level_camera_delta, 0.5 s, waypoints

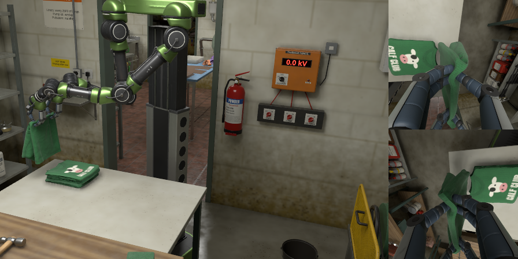R -761 641 1941, -26 97 -1, 94 25 -25, 1, tips 0 -12 144, 12 6 146, -12 7 146. L -795 641 1812, -22 97 11, -93 -24 28, 1, tips 0 11 144, 12 -7 146, -12 -7 146. Base. Camera 1768, 1 33 94, 100 -4 0

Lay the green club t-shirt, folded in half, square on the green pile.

R495499504500501500499t500524487i500481490m500480490 L493500504500500500499t500478488i500519491m500518491 B500499500
